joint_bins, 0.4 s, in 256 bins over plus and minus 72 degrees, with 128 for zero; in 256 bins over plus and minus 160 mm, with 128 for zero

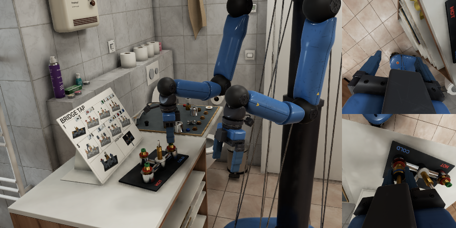R joints -14 16 93 0 -109 -143, 514 -109 1004, 0 0 -100, 40 92 0, 32. L joints 0 1 117 0 -106 0, 464 215 1032, 20 0 -98, 0 -100 0, 94. Torso joints 836. Base. Camera 1003 980 1564, -39 -85 -36, -90 44 -7

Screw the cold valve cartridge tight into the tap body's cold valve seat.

128 127 125 128 131 128 59 128 128 128 128 128 128 255 128 128 128 128
